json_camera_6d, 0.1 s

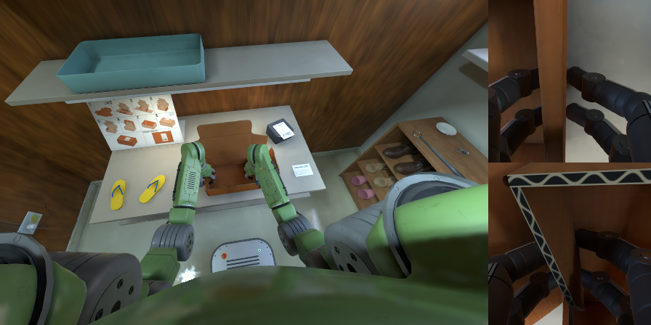R 49 64 864, -2 38 92, -99 13 -7, 0, tips 18 -3 145, 18 11 145, -18 7 143, -18 -8 144. L -196 91 838, 0 51 86, -99 13 -8, 8, tips 18 4 145, 18 -20 145, -18 -19 145, -18 4 145. Base. Camera 793, 0 -52 -86
{"right": {"position": [0.049, 0.064, 0.864], "rotation": [0.144, 0.917, -0.373, -0.989, 0.125, -0.074], "gripper": 0.000, "thumb": [0.018, -0.003, 0.145], "index": [0.018, 0.011, 0.145], "middle": [-0.018, 0.007, 0.143], "ring": [-0.018, -0.008, 0.144]}, "left": {"position": [-0.196, 0.091, 0.838], "rotation": [0.149, 0.850, -0.506, -0.989, 0.127, -0.077], "gripper": 0.008, "thumb": [0.018, 0.004, 0.145], "index": [0.018, -0.020, 0.145], "middle": [-0.018, -0.019, 0.145], "ring": [-0.018, 0.004, 0.145]}, "base": [0.000, 0.000, 0.000]}

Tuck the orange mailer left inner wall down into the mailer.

{"right": {"position": [0.049, 0.069, 0.872], "rotation": [0.143, 0.919, -0.367, -0.990, 0.125, -0.072], "gripper": 0.000, "thumb": [0.017, 0.001, 0.144], "index": [0.018, 0.005, 0.144], "middle": [-0.018, -0.004, 0.138], "ring": [-0.018, 0.005, 0.138]}, "left": {"position": [-0.193, 0.071, 0.807], "rotation": [0.147, 0.849, -0.507, -0.989, 0.126, -0.077], "gripper": 0.010, "thumb": [0.018, 0.005, 0.145], "index": [0.018, -0.022, 0.145], "middle": [-0.018, -0.021, 0.145], "ring": [-0.018, 0.006, 0.145]}, "base": [0.000, 0.000, 0.000]}
